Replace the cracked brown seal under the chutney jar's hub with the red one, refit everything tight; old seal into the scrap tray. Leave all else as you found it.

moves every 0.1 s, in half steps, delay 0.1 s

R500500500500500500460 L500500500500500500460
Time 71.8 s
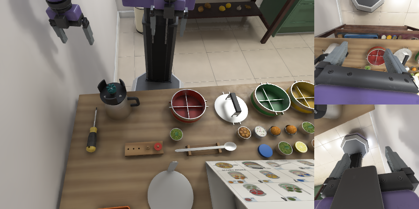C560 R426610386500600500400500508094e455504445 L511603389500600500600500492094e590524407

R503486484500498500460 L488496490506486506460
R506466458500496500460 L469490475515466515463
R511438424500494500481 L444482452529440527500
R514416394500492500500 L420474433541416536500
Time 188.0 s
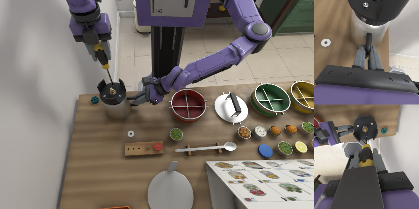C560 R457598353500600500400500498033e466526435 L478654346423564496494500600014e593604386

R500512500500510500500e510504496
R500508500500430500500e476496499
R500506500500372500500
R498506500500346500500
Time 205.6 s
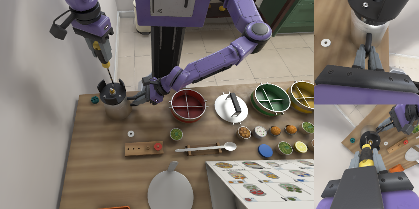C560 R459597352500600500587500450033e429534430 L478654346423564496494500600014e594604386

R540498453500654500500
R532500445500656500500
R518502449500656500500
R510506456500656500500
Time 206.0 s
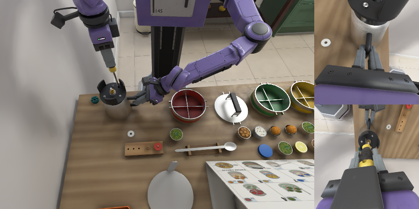C560 R465596346500600500521500402033e445530427 L478654346423564496494500600014e593604386

R503510472500656500500
R501510486500648500500
R498508494500610500500
hold
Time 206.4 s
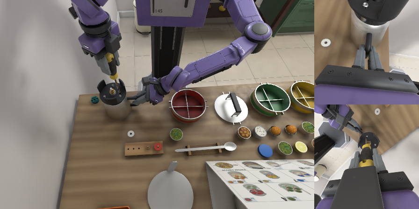C560 R466598341500600500440500420033e457531423 L478654346423564496494500600014e593604386

R498500500
hold
hold
hold
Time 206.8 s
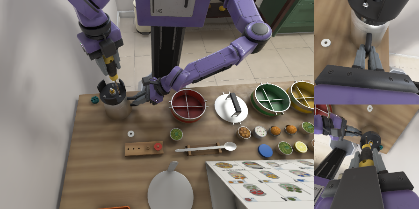C560 R466598340500600500420500439033e460531423 L478654346424564496494500600014e593604386

R500502502
R500504502
R498508502
R500510500500492500500
R500508500500450500500
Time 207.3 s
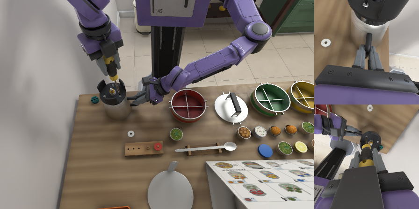C560 R466599340500600500421500439033e460531423 L478654346424564496494500600014e593604386

R500506500500402500500
R500504500500362500500
R500506500500346500500
R500506500500340500500
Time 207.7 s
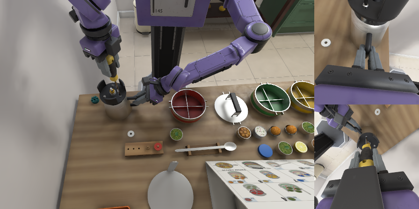C560 R466600340500600500460500408033e456531423 L478654346423564496494500600014e593604386

R500506500500338500500
R500504500500336500500
R500504500500344500500
R500504500500386500500
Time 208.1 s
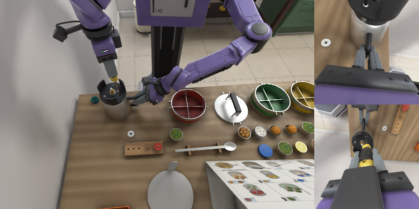C560 R466600340499600500546500411033e445534421 L478654346423564496494500600014e593604386

R498504500500434498500
hold
R500504500500492500500
hold
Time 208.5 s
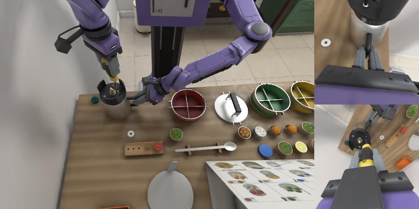C560 R466600340500600500577499436033e439536420 L478654346423564496494500600014e593604386

hold
R502504500500452500500
R502504502500402500500
R502504502500360500500
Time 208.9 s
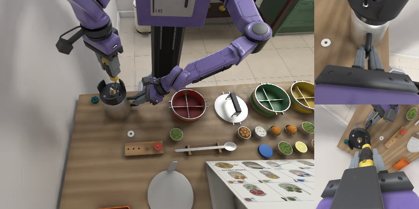C560 R466600340500600500583500445033e438537419 L478654346423564496494500600014e593604386

R500504502502348500500
R500498502502370500500
R500492502502408500500
R500490502502490498500
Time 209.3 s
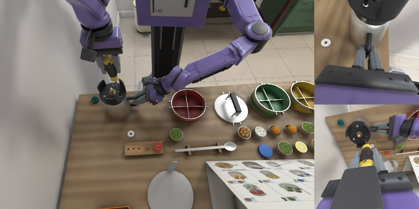C560 R466600340499600499598501518033e431542417 L478654346423564496494500600014e593604386

R500492502502568498500
R502494500500628500500
R500498498500654500500
R500498498500660500500
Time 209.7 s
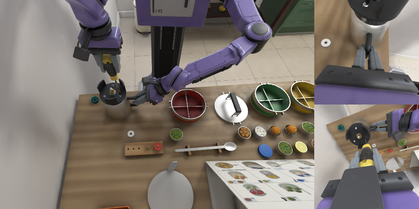C560 R466599341500600500599500486033e432540417 L478654346424564496494500600014e593604386

R498498498500662500500
R498498500500662500500
R498498500500662500500
R498498500500662500500
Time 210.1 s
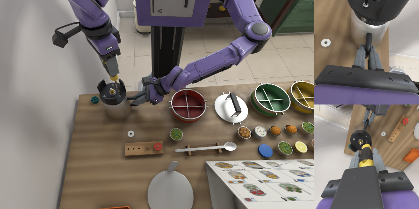C560 R466599340500600500551500414033e442535420 L478654346424564496494500600014e593604386

R498500500500662500500
R500500500502662500500
R500500500502662500500
R500498500502662500500
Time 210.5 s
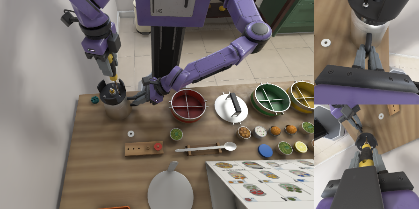C560 R466599340500600500464500407033e453531423 L478654346424564496494500600014e593604386

R500500500500658500500
R500506500500632500500
R500512500500592500500
R500512500500510500500
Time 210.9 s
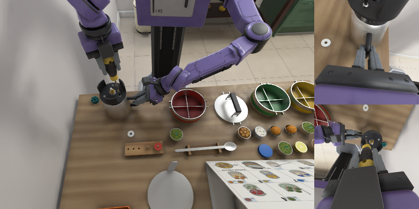C560 R466599340500600500407500462033e463531423 L478654346424564496494500600014e593604386

R500508500500432500500e480500497
R500506500500372500500
R500506500500346500500
R500506500500336500500
